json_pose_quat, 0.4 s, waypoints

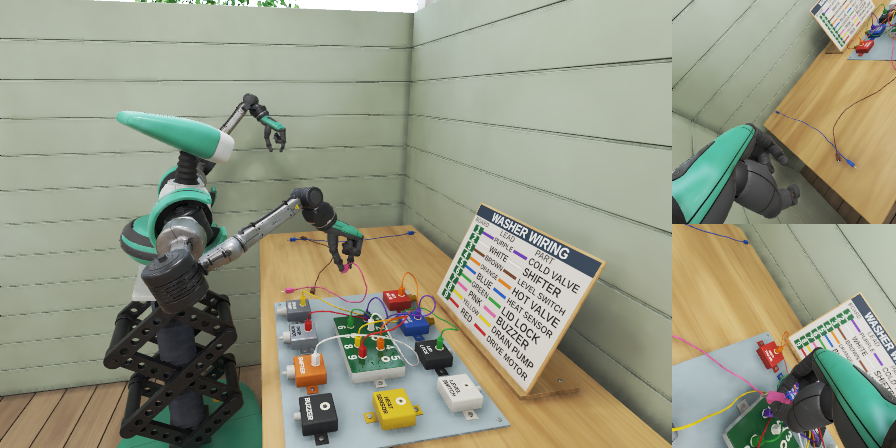R 430 -384 176, 5 -12 -99, 97 26 1, 2, tips 16 35 125, 16 58 126, 7 45 63, -10 42 56, -22 42 51. L 423 386 380, 0 -1 -100, -85 52 0, 16, tips 15 -25 124, 16 -68 125, 7 -43 74, -10 -40 65, -21 -39 60. Base. Camera 86 -1236 594, 33 89 -32, 94 -35 0
{"right": {"position": [0.430, -0.384, 0.176], "rotation": [0.054, 0.609, 0.791, -0.032], "gripper": 0.002, "thumb": [0.016, 0.035, 0.125], "index": [0.016, 0.058, 0.126], "middle": [0.007, 0.045, 0.063], "ring": [-0.010, 0.042, 0.056], "little": [-0.022, 0.042, 0.051]}, "left": {"position": [0.423, 0.386, 0.380], "rotation": [0.003, 0.488, -0.873, 0.003], "gripper": 0.016, "thumb": [0.015, -0.025, 0.124], "index": [0.016, -0.068, 0.125], "middle": [0.007, -0.043, 0.074], "ring": [-0.010, -0.040, 0.065], "little": [-0.021, -0.039, 0.060]}, "base": [0.000, 0.000, 0.000]}

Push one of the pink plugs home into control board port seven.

{"right": {"position": [0.404, -0.481, 0.136], "rotation": [0.139, 0.627, 0.758, -0.113], "gripper": 0.000, "thumb": [0.017, 0.053, 0.119], "index": [0.019, 0.040, 0.119], "ring": [-0.010, 0.041, 0.057], "little": [-0.021, 0.041, 0.051]}, "left": {"position": [0.423, 0.387, 0.380], "gripper": 0.015, "thumb": [0.016, -0.026, 0.124], "index": [0.015, -0.069, 0.125], "middle": [0.006, -0.043, 0.074]}}
